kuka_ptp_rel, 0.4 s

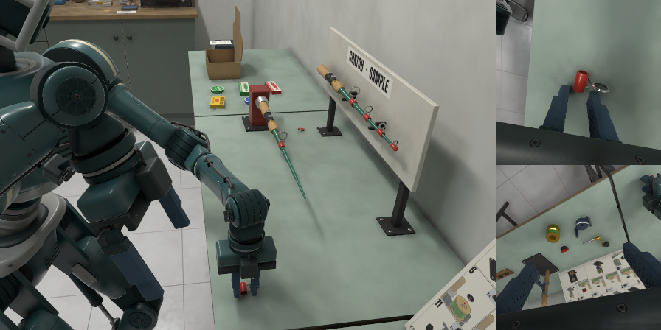R joints 115 73 -79 115 -84 101 -137, 416 -332 1157, 39 0 -92, 0 100 0, 110. L joints 62 -12 -63 57 49 -98 -16, 488 -97 843, 0 0 -100, 96 27 0, 25. Torso joints 382. Base. Camera 549 -693 1505, -9 85 -52, 99 11 2

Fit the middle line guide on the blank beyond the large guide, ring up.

R: PTP_REL {A1 -0.04, A2 -0.03, A3 -0.03, A4 -0.11, A5 -0.03, A6 -0.04, A7 -0.08}
L: PTP_REL {A1 -0.78, A2 -0.17, A3 -0.47, A4 -1.08, A5 -0.50, A6 1.33, A7 -0.49}
